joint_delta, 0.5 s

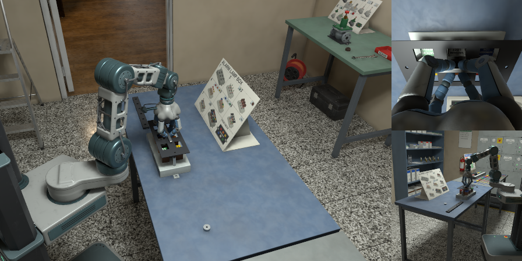R joints 33 -40 5 117 0 58 -8, 515 -51 130, 0 0 -100, 97 26 0, 16, tips 0 -17 156, 17 0 156, 0 18 156, -18 0 156. Torso joints 594. Base. Camera -320 -921 1045, 61 52 -60, 67 -75 3

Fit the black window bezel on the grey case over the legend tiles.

R498500501501497497504485t500514493i477500486m500476486r524500486 B500500500
